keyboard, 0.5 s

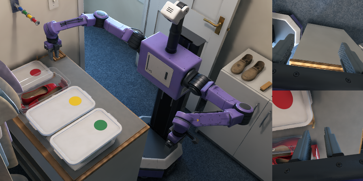R -384 1257 1445, -1 100 -5, 71 4 71, 30. L 319 1224 810, 0 100 0, -71 0 -70, 94. Base. Camera 2204, 8 72 69, 99 -11 0

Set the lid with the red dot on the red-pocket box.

R> a55 f59 w17 i2 l1
